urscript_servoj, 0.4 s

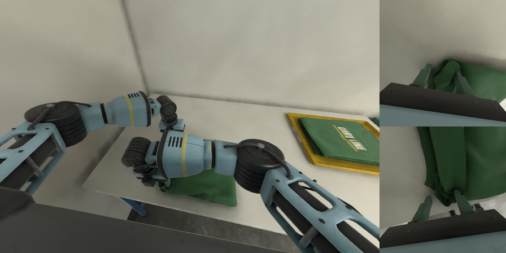R joints 95 -18 -96 75 -106 95 -86, 349 155 34, 0 -15 -99, 0 -99 15, 55. L joints 104 28 -97 77 89 -70 49, 572 141 36, 1 -14 -99, 1 -99 14, 55. Torso joints 437. Base. Head 9 46. Camera 177 12 549, 69 11 -72, 15 -99 0
servoj([1.6504, -0.3141, -1.6671, 1.3090, -1.8582, 1.6504, -1.4923]) # right
rq_move(127) # right
servoj([1.8066, 0.4875, -1.6948, 1.3482, 1.5539, -1.2284, 0.8633]) # left
rq_move(128) # left
set_torso([0.437])
set_base([0.000, 0.000, 0.0000])
set_head([0.1518, 0.7982])

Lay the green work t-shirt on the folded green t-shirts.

servoj([1.6206, -0.3158, -1.6975, 1.2780, -1.8778, 1.6164, -1.5093]) # right
servoj([1.7840, 0.4777, -1.7245, 1.3419, 1.5444, -1.1872, 0.8706]) # left
